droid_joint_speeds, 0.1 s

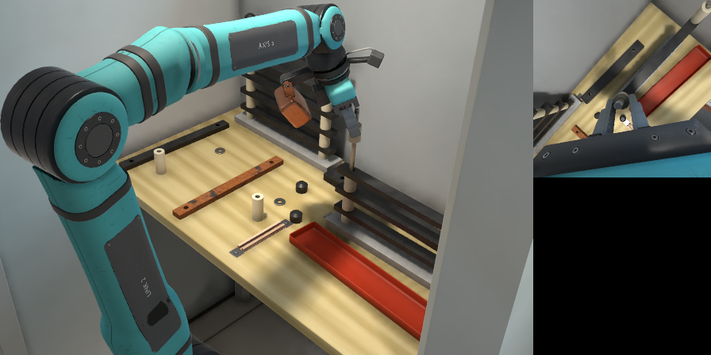R joints -9 -17 118 -16 65 -130, 539 16 254, 29 -21 -93, -59 -81 0, 24. Camera -393 -704 945, 57 59 -57, 72 -69 0

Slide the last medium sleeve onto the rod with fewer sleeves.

[0.01, 0.03, 0.22, -0.04, -0.24, 0.07, 0.99]
